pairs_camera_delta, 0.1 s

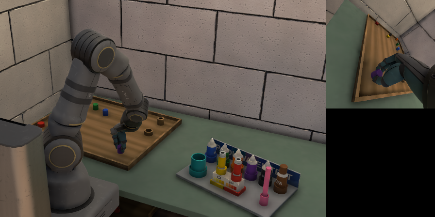R -142 131 1504, -2 90 43, -47 -39 79, 16, tips 13 26 104, 20 54 105, 5 54 105. Base. Camera 1692, 2 -90 -44

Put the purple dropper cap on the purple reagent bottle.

position x=+9 y=-3 z=-4 rotation rx=+0.0 ry=+0.9 rz=+0.4 grip=-15 thumb thumb_x=+1 thumb_y=+11 thumb_z=-3 index index_x=-1 index_y=-5 index_z=-1 middle middle_x=+0 middle_y=-4 middle_z=-2 | base forward=+0 left=+0 turn_left=+0.0
